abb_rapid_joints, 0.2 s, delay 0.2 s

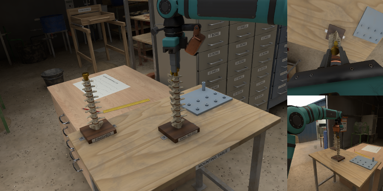R joints -1 18 69 0 92 167, 841 17 287, 0 0 -100, 24 -97 0, 25. Camera 338 740 605, 62 -66 -43, -76 -65 -10
MoveAbsJ [-1.2,18.4,69.5,0.1,92.0,167.0], vmax, fine, tool0;
g_MoveTo 25.1;

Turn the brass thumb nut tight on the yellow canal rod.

MoveAbsJ [-1.1,18.3,69.5,0.1,91.9,164.8], vmax, fine, tool0;
g_MoveTo 40.1;
